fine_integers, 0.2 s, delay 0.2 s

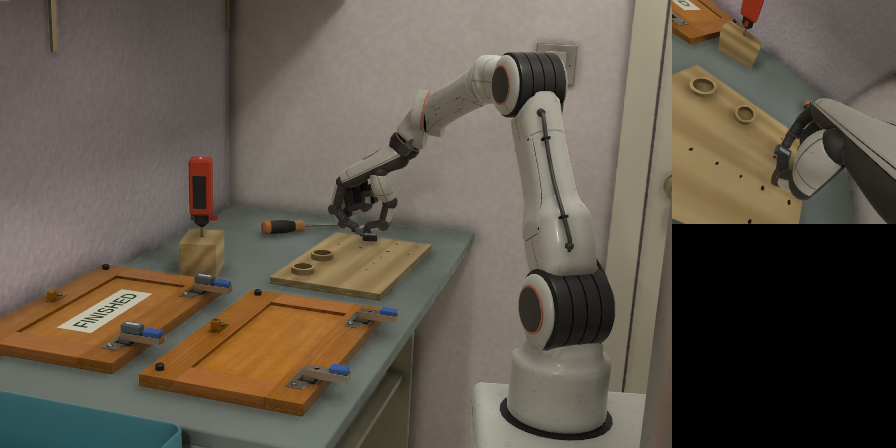R 411 -542 846, -2 0 -100, 97 -26 -2, 4, tips 25 48 154, 26 83 157, 9 64 89, -15 60 80, -31 59 72. Camera 274 1383 1391, 10 -96 -26, -99 -11 3
41079,-54195,84637,-24784,-19062,222,381,2455,4811,15390,2553,8266,15651,935,6378,8913,-1453,5995,7964,-3105,5926,7216

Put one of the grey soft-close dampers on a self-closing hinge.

40891,-49777,85726,-23264,-20986,161,0,2509,5262,15212,2654,7695,15402,936,6322,8943,-1478,5962,7972,-3022,5891,7242
